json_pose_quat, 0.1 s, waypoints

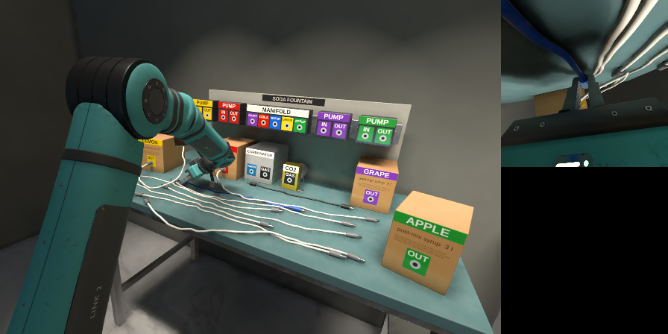R 866 240 804, 10 77 -63, -99 13 0, 13. Base. Camera 8 -290 1198, 91 27 -31, 30 -95 6
{"arm": {"position": [0.866, 0.240, 0.804], "rotation": [0.324, -0.594, 0.679, 0.284], "gripper": 0.013}, "base": [0.000, 0.000, 0.000]}

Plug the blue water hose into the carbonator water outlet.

{"arm": {"position": [0.809, 0.207, 0.843], "rotation": [0.348, -0.531, 0.730, 0.254], "gripper": 0.000}}
